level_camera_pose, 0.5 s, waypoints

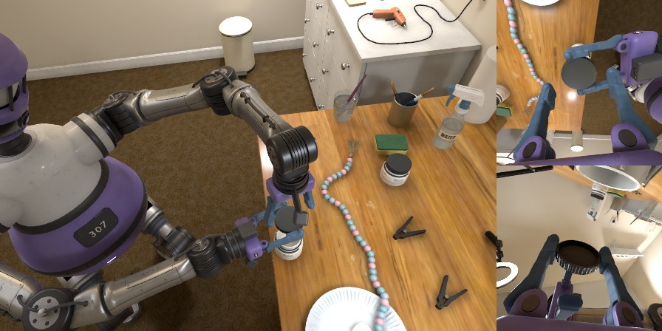R 38 676 350, 92 0 40, -40 3 92, 66. L 38 629 351, 0 100 0, -92 0 -40, 86. Camera 1599, -7 79 61, 100 9 0
R509669338592500540460503592066 L509657338500600500408500460086

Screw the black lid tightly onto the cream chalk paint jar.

R510669338592500540460500592055 L510661338500600500408500460086
